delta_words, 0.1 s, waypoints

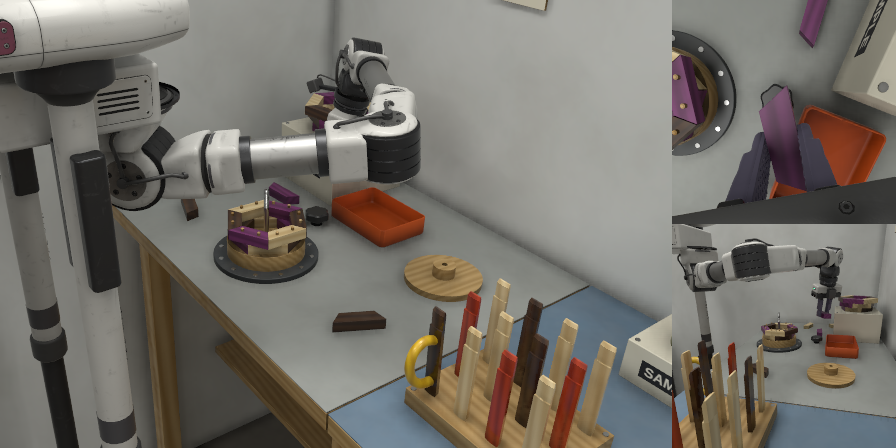R 23 587 1361, -20 98 8, 32 -1 95, 25. Base. Camera 1587, 2 47 88, 100 -5 0

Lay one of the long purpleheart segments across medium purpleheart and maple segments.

R left 26 down 2 near 15 ccw 5 tipleft 1 close 25 B500500500
